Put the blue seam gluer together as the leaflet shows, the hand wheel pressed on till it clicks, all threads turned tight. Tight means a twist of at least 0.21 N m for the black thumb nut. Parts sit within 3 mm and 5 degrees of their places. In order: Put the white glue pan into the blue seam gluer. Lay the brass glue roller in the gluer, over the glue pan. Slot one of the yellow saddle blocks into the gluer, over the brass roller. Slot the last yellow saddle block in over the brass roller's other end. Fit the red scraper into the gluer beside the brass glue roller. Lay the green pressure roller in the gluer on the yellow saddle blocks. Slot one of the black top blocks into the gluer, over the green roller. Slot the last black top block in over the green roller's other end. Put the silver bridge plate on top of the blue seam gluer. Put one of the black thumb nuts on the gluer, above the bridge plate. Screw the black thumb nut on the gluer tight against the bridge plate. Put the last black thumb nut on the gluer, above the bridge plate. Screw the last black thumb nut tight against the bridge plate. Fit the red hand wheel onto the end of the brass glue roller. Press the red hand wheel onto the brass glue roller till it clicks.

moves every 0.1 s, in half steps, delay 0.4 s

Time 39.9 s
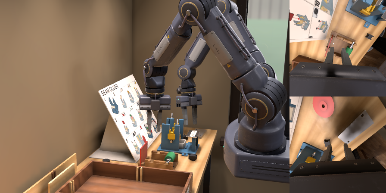C512 R554622673509598481590500543035e585496673 L509607595500600501600500497021e538496544

hold
hold
hold
hold
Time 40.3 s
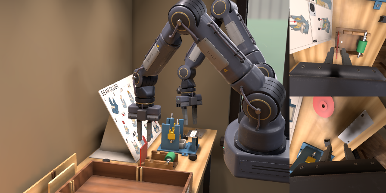C512 R554622673509598481590500543035e585496673 L501615591500600500596500472021e531501543

hold
L503500500
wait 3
L500506497
L500514497
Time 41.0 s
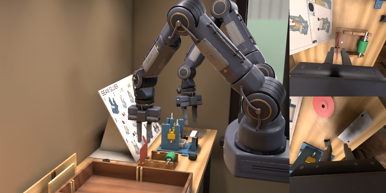C512 R554622673509598481590500543035e585496673 L501615591500600500596500472021e531502543

L500522497
L500526497500498503500
L502522499
L504518499500500500500
